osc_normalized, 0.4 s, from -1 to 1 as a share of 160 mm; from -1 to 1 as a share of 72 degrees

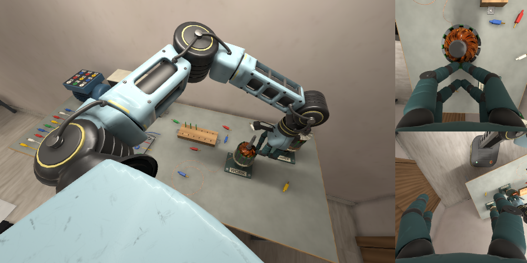R 273 -389 589, 0 0 -100, 0 100 0, 112, tips 19 -66 131, 19 66 131, -19 66 131, -19 -66 131. L 459 41 171, -8 12 -99, 91 42 -2, 2, tips 18 8 131, 19 -10 131, -19 -6 130, -19 6 130. Base. Head 42 54. Camera 107 47 644, 43 40 -81, 67 -74 0

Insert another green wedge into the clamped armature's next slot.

[0.000, 0.000, 0.000, 0.000, 0.000, 0.000, -1.00, 0.000, 0.000, 0.000, 0.000, 0.000, 0.000, 0.000, 0.000, 0.000, 0.000, 0.000, 0.000, 0.002, -0.002, -0.017, 0.000, 0.000, 0.000, 1.00, 0.000, 0.000, 0.000, 0.000, 0.000, 0.000, 0.000, 0.000, 0.000, 0.000, 0.000, 0.000, 0.000, 0.000, 0.000, 0.000, 0.000]
